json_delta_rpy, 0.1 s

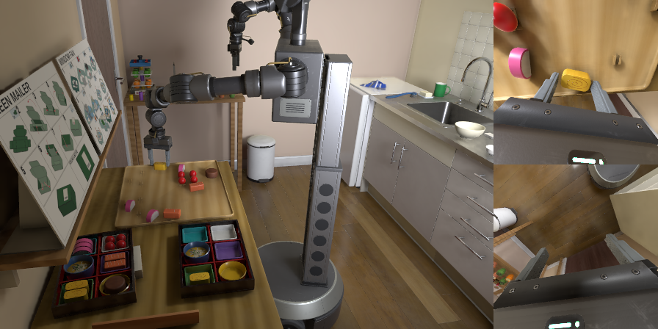R 365 -483 348, 0 0 -100, 0 100 0, 110. L 614 126 37, 0 0 -100, 100 -1 0, 62. Base. Camera 79 1567 753, 9 -90 -43, -99 -11 2

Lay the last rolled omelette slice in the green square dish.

{"left": {"position": {"x": 0.1, "y": -0.6, "z": -0.3}, "grip": 0.53}}
